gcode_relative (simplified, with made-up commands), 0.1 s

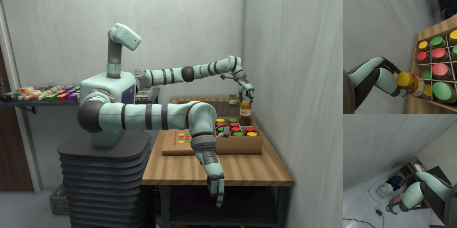R 531 -585 142, 0 1 -100, 33 -94 -1, 38, tips 12 5 104, 13 73 105, 5 37 62. L 667 152 178, 0 0 -100, -76 64 0, 25, tips 13 -13 105, 12 -63 105, 5 -37 53. Base. Camera 543 -1170 546, -18 93 -31, 98 17 -4

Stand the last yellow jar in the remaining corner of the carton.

T1 G91 G1 X0.0 Y0.0 Z0.0 A0.0 B0.0 C0.0 S38.5
T2 G91 G1 X0.2 Y-0.7 Z-12.0 A0.0 B0.0 C0.0 S9.6
